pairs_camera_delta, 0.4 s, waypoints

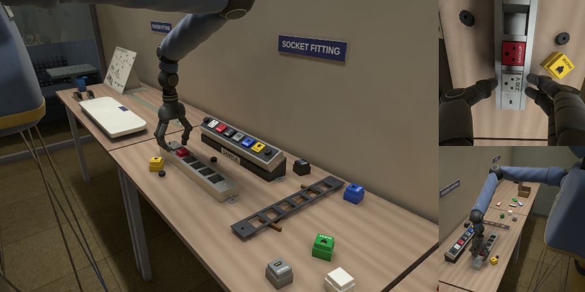R -179 -11 1312, 4 91 41, -83 26 -49, 56, tips 0 -40 176, 15 38 178, -15 38 178. Base. Camera 1396, -4 -90 -43

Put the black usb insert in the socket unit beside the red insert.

position x=+8 y=-54 z=-30 rotation rx=+5.5 ry=+2.6 rz=-1.1 grip=+1 thumb thumb_x=+0 thumb_y=+0 thumb_z=+0 index index_x=+0 index_y=+0 index_z=+0 middle middle_x=+0 middle_y=+0 middle_z=+0 | base forward=+0 left=+0 turn_left=+0.0
